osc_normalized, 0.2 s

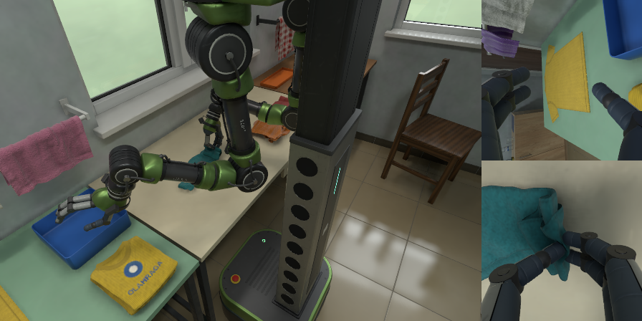R 417 -104 196, 0 -1 -100, -8 -100 1, 0, tips 0 -5 141, 12 9 145, -12 9 145. L 333 561 388, 57 69 -44, -14 -45 -88, 70, tips 0 44 146, 12 -44 147, -12 -43 147. Base. Camera -326 715 979, 46 -64 -62, -82 -57 -3

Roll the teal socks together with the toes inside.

[0.008, 0.037, 0.014, -0.149, 0.005, 0.002, 1.00, 0.000, 0.000, 0.000, 0.000, 0.000, 0.000, 0.000, 0.000, 0.000, 0.000, 0.000, 0.000, 0.000, 0.000, 0.000, -0.11, 0.000, 0.000, 0.000, 0.000, 0.000, 0.000, 0.000, 0.000, 0.000, 0.000, 0.000, 0.000]
